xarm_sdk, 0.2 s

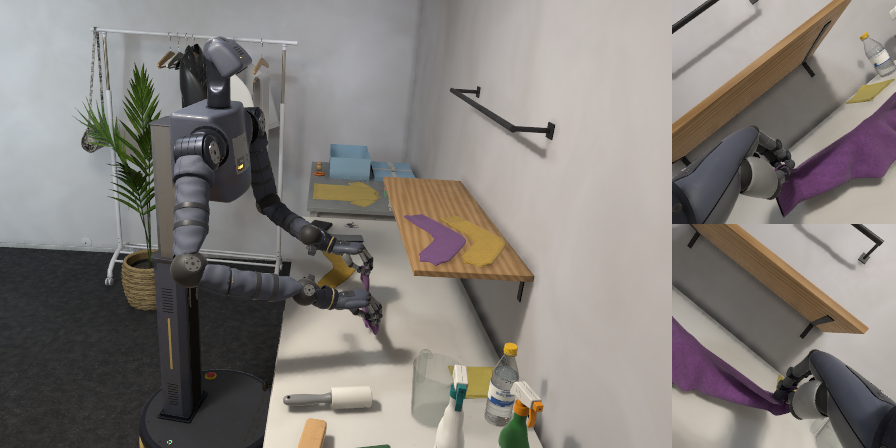R 589 -269 228, 53 21 -82, 77 30 57, 0, tips 6 55 118, 21 44 122, 5 62 129, -13 49 122, -28 51 109. L 535 33 228, 57 -2 -82, -82 2 -57, 0, tips 14 -47 121, 24 -55 125, 4 -56 125, -13 -51 122, -27 -52 109. Base. Camera 683 -1699 1042, -14 93 -35, 98 17 6
right.set_servo_cartesian([589.0, -268.9, 227.8, 145.3, -0.1, 111.1])
right.set_gripper_position(0)
right.move_thumb(6.2, 55.0, 117.6)
right.move_index(20.7, 44.3, 121.5)
right.move_middle(4.6, 62.4, 128.5)
right.move_ring(-12.8, 48.7, 121.8)
right.move_little(-27.9, 50.6, 109.4)
left.set_servo_cartesian([535.0, 32.7, 228.0, -145.2, 0.0, -91.8])
left.set_gripper_position(0)
left.move_thumb(14.2, -47.4, 120.6)
left.move_index(24.1, -54.8, 125.0)
left.move_middle(4.2, -55.9, 124.8)
left.move_ring(-12.7, -50.8, 122.0)
left.move_little(-27.4, -52.4, 109.4)
base.move(0.0, 0.0, 0.0)

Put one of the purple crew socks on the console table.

right.set_servo_cartesian([575.1, -271.3, 215.0, 144.9, -0.1, 111.5])
right.move_thumb(18.1, 72.6, 107.8)
right.move_index(20.0, 36.5, 117.5)
right.move_middle(4.7, 45.0, 119.9)
right.move_ring(-12.8, 48.6, 121.8)
right.move_little(-28.0, 50.5, 109.4)
left.set_servo_cartesian([521.3, 30.0, 215.5, -144.8, 0.2, -91.8])
left.move_thumb(19.6, -69.8, 108.1)
left.move_index(20.3, -38.0, 117.2)
left.move_middle(4.7, -46.5, 120.5)
left.move_ring(-12.7, -50.7, 122.1)
left.move_little(-27.5, -52.7, 109.4)
base.move(-0.1, 0.0, 0.0)
